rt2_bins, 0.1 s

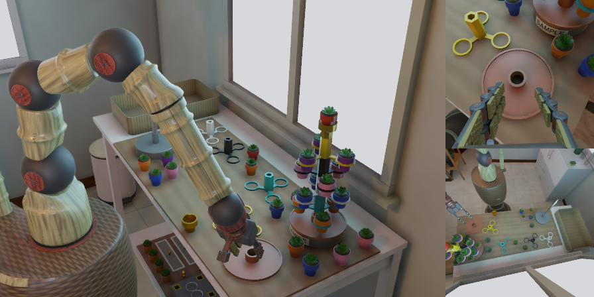R 342 -390 88, 49 12 -87, 23 -97 0, 53. Base. Camera -475 -963 992, 68 54 -50, 62 -79 -2

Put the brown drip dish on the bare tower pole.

0 135 131 130 128 128 131 136 128 128 128
